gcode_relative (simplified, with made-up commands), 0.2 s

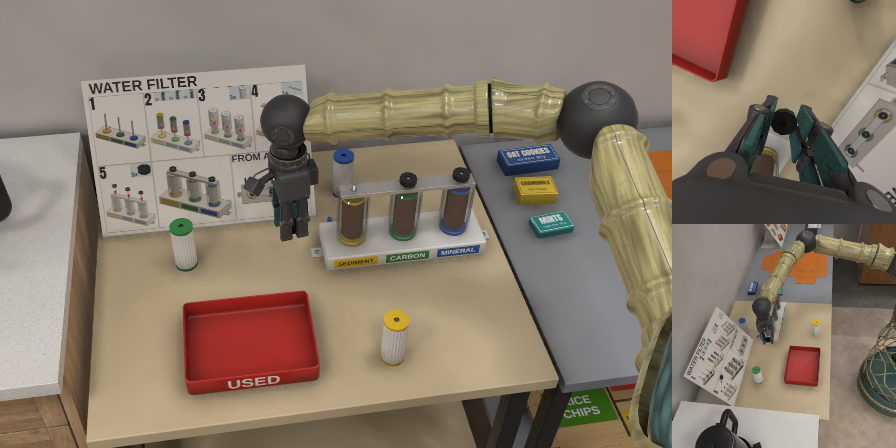R 851 -364 102, -1 -1 -100, 85 -53 0, 28. Camera 135 426 1132, 44 -57 -70, -78 -63 2

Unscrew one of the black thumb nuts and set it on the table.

G91 G1 X4.2 Y5.9 Z-38.0 A0.1 B-0.1 C-5.6 S17.0
